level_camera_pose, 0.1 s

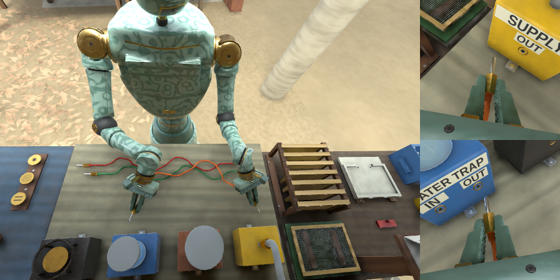R -194 806 160, -25 68 -69, -94 -1 33, 13. L 271 808 201, 35 70 -62, -88 2 -47, 13. Base. Camera 1690, 10 86 51, 99 -11 0
R451702290475568431406499533013 L568702300535570438412502453013 B500500500

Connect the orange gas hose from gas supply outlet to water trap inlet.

R457700290487568428402499518000 L567701298524571434405502468000
